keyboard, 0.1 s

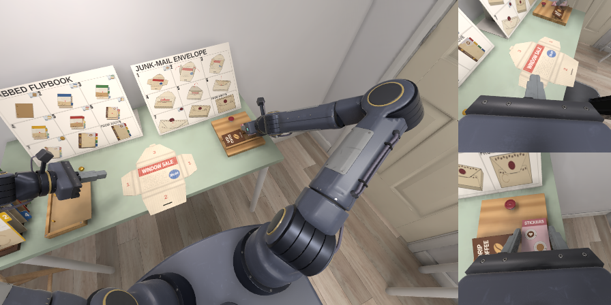R 94 659 598, -27 74 62, 92 2 38, 57. L -412 567 303, 56 64 52, 68 -1 -73, 0. Base. Camera 703, 0 82 57, 100 0 0

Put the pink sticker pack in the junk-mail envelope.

R> a8 r12 s4 x5
